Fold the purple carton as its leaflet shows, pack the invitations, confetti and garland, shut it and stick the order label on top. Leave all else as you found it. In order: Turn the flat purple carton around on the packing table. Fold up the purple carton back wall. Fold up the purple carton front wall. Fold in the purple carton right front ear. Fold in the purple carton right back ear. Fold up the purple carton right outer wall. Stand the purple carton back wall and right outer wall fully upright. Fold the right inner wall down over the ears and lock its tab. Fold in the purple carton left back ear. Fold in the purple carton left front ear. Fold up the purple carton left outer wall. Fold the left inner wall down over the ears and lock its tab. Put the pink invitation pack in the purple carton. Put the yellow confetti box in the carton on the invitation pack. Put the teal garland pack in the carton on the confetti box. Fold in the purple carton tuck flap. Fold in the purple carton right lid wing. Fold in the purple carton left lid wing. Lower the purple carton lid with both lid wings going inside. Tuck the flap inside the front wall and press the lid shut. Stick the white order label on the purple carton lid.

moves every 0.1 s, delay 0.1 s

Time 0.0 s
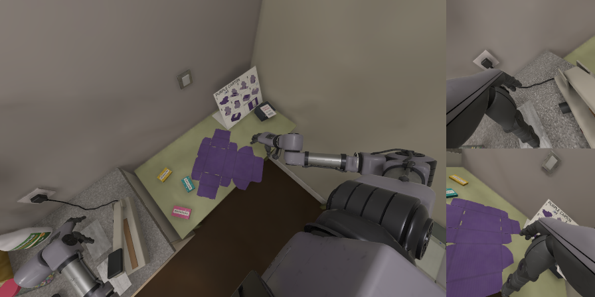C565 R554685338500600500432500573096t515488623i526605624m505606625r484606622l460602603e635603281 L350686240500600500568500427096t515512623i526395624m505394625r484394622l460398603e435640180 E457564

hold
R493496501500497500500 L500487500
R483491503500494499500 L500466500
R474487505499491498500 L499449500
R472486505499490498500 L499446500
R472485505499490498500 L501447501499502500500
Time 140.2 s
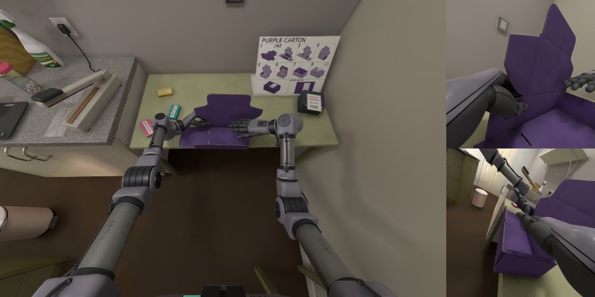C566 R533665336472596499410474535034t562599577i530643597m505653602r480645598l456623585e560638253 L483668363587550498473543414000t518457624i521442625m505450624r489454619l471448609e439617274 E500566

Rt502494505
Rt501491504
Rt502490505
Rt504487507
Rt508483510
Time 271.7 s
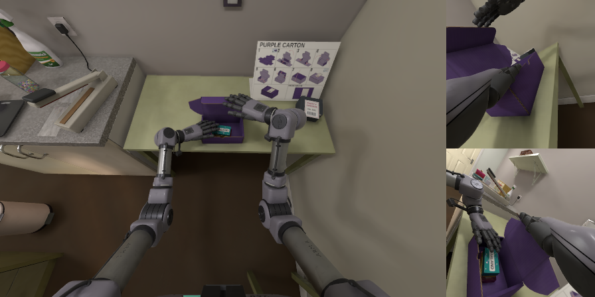C566 R522635344467591526428458555029t556604574i530643597m505653602r480644598l456622586e546638250 L478679343542590514423543453029t555396574i530356597m505347602r480356597l456380586e445641247 E500566

R539495496 Lt500500501
R546494495497502502500 Lt500500501
R538494497494505505500
R524495500490507508500 Ll500501502
R512495503488509509500 Lt498500501
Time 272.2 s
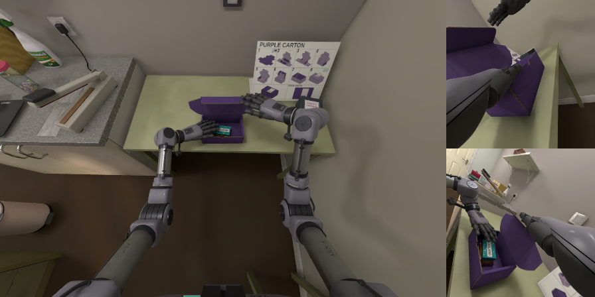C566 R539632342464590522432458560029t556604574i530643597m505653602r480644598l456622586e565639250 L478679343542590514423543453029t556396574i530356597m505347602r480356597l456379586e444641247 E500566

R505495505487510509500
R503496505487509509500 Lt501500500l500500501
R502496505487509510500
R501497505487510510500 Ll500500501
R500497504487510510500 Lt499500500l500501501
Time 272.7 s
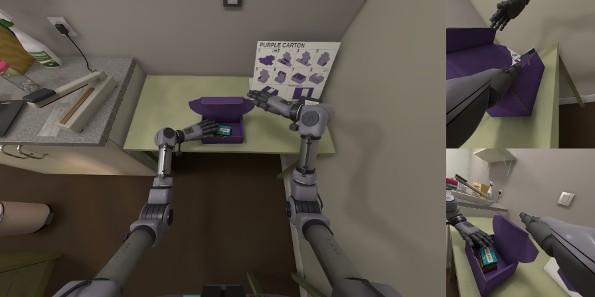C566 R541629345451587509451464579029t556604574i530643597m505653602r480644598l456622586e570637252 L478679343541590515422543454030t556396574i530356597m505347602r480356597l455376584e445641247 E500566

R500497504487510510500 Ll501502502
R501497504487509509500 Lt501501500
R500497504487509509500
R500497504487510509500 Lt500500501l501502502
R500498503487510510500 Lt503501500l500501501
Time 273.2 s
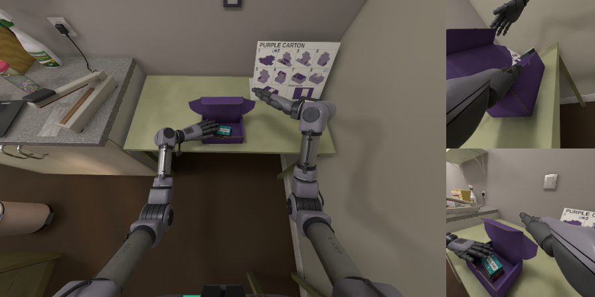C566 R540627347437578499471478593029t556604574i530643597m505653602r480644598l456622586e571635254 L478679343541590515422543454030t555396574i530356597m505347602r480356597l456377585e445641247 E500566

R500498503487509510500 Lt500500501l501502502
R500497504487509509500 Lt501500500l500502501
R500497504487510509500 Lt500500499l500501500
R500498503487510510500 Lt501500500l500501499
R500498502487510510500 Lt500500499l500501499
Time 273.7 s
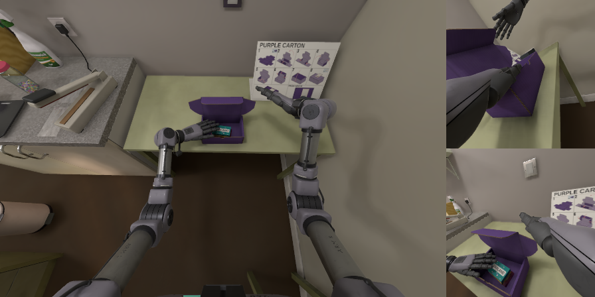C566 R540625349424565494490497599029t556604574i530643597m505653602r480644598l456622586e571634255 L478679343541590516422543455030t556396574i530356597m505347602r480356597l456378586e445641247 E500566

R500498503487509509500 Lt500500501l500500498
R499498503487509509500 Ll500500498
R499498503487509510500 Ll500499497
R500497502487510510500 Ll500499497
R500497503487510509500 Ll500498496
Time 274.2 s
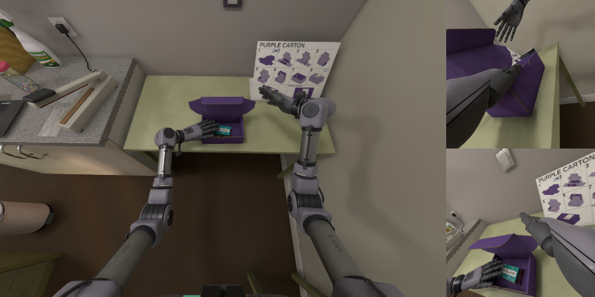C566 R539623351413548495505521598029t556604574i530643597m505653602r480644598l456622586e571634256 L478679343541590515422543454030t556396575i530356597m505347602r480356597l455377584e445641247 E500566

R500498503488509509500 Ll500499496
R499498503488509510500 Lt500500499l500498496
R499498503487510510500 Ll500498495
R499498503486510510500 Ll500501502
R499499503487509509500 Lt500500501
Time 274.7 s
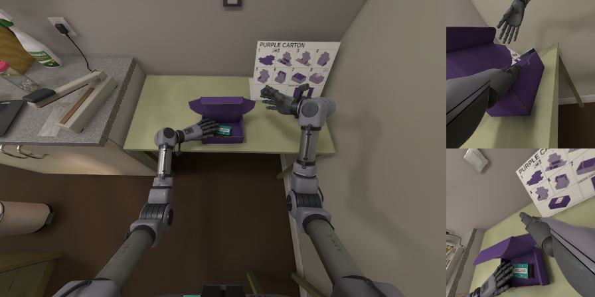C566 R539621353405532501516544588029t556604574i530643597m505653602r480644598l456622586e570633257 L478679343542590514423543453029t554396574i530356597m505347602r480356597l455374578e445641247 E500566

R499500504487509509500 Lt502501501
R498502505487510509500 Lt500500501l501503504
R497505506487509509500 Lt501501500l500501502
R494517511490507508500 Ll500502502
R491527515494505505500 Ll501502503
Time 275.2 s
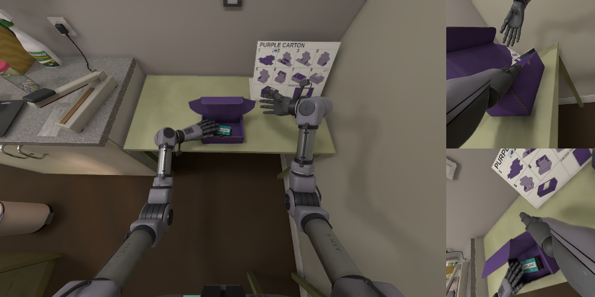C566 R538622357402517511520566573029t556604574i530643597m505653602r480644598l456622586e568633258 L478679343542590514423543453029t555396574i530356597m505347602r480356597l455376583e445641247 E500566

R488523511497503502500 Lt500500501
R489510503 Lt503501501
R492502499 Lt501501501
R497500499500500500500 Ll501503503
hold
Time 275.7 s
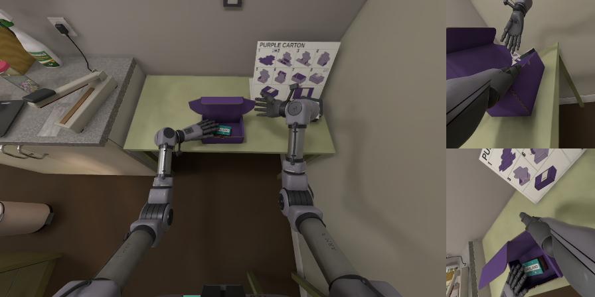C566 R533629361402515514520569569029t556604574i530643597m505653602r480644598l456622586e563633258 L478679343541590514422543454030t556396575i530356597m505347602r480356597l456377585e445641247 E500566

Lt501500500
Lt500499500
R495501498
R491500497
R491500492
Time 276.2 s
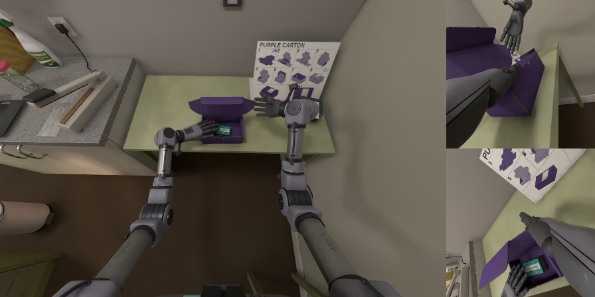C566 R532628360402515514520569569029t556604574i530643597m505653602r480644598l456622586e562633258 L478679343542590514422543454029t555396574i530356597m505347602r480356597l456379586e444641247 E500566

R496500487
R497500484m500499502
R495500483m500499502
R493500483m500499502
R492500484
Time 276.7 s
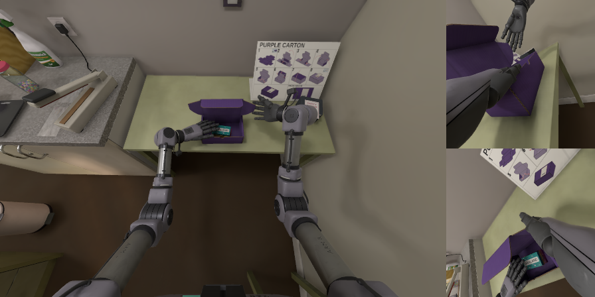C566 R529628354402515514521569569030t556604574i530643597m505656599r480644598l456622586e560637254 L478679343542590514422543454029t555396574i530356597m505347602r480356597l456379586e444641247 E500566

R489500485m500497504
R487500486
R486499488m500496505
R486500488m500496505 Ll500500501
R485500490m500496505 Lt501501501
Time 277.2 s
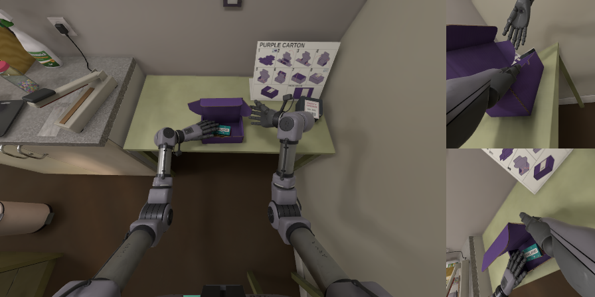C566 R524628347402515515521569569030t556604574i530643597m505655600r480644598l456622586e554640249 L478679343542590514423543454029t555396574i530356597m505347602r480356597l456379586e444641247 E500566

R484500492 Ll500500501
R483501494 Ll500501501
R482501495
R482501497r500501499 Ll500502502
R483500498
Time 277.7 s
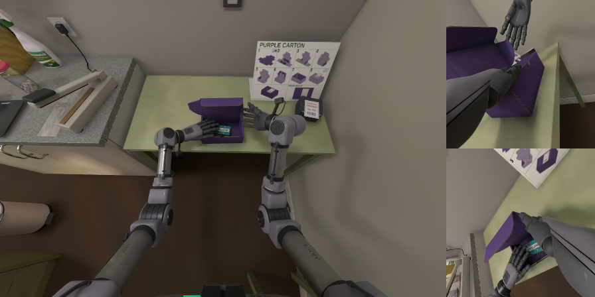C566 R516628344402515515521569569030t556604574i530643597m505655601r480644598l456622586e545641246 L478679343541590515422543454030t555396575i530356597m505347602r480356597l456377585e444641247 E500566

R489500499i500497503 Ll501502502
R495501499i500497503m500497503 Lt500500499l500501501
Ri500498501m500497503
Ri500500499m500497502 Lt499499499
Lt502501500l500501500
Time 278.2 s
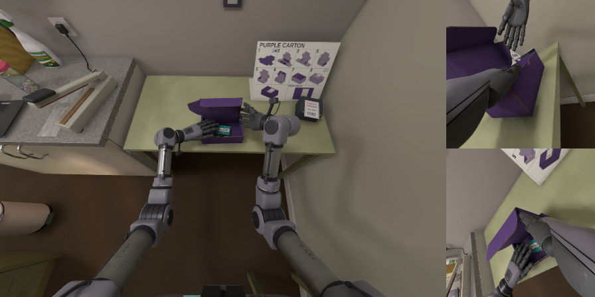C566 R513628344402515514521569569028t556604574i530643597m505652604r480645597l456622586e540640246 L478679343541590515422543454030t555396574i530356597m505347602r480356597l456378586e444641247 E500566

Ri500499500 Ll500501500
Ri500501500 Lt501501500l500501499
Ri500501499 Lt503501500l500501499
Ri500500501m500499501 Ll500500498
Ri500499501 Lt502500500l500500498
Lt499500500l500499497
R501500499 Lt497499500l500499497
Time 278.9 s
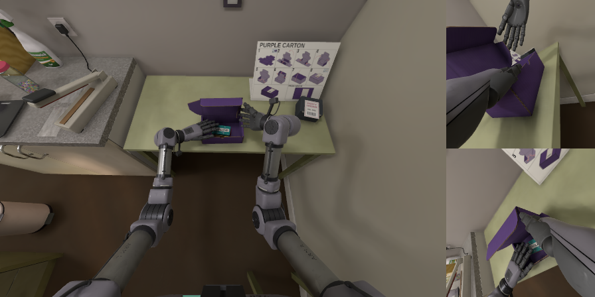C566 R513628344402515514521569569029t556604574i530644596m505652603r480645597l456622586e541640246 L478679343541590515422543454030t556397574i530356597m505347602r480356597l456377585e445641247 E500566

R507500499i500499501m500499502 Lt495499500l500498496
R514500499i500498502 Lt499500500l500499496
R518501500i500499501 Lt499500500l500499496
R519501502 Ll500498495
R518500505 Lt501500501l500501501
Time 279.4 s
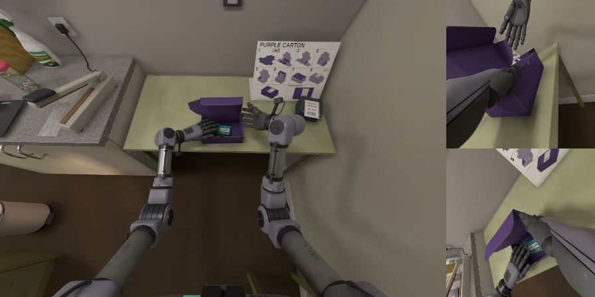C566 R518628344402515514520569569028t556604574i530643597m505652604r480645597l456622586e546641246 L478679343541590514423543454029t552395574i530356597m505347602r480356597l455376581e445641247 E500566

R517500507m500500499 Lt502501501l501503506
R517500506m500501499 Lt500500501l501505508
R516501504m500502498 Lt497500501l500502503
R511501502 Lt498500500l500501501
Lt497499500l500501501
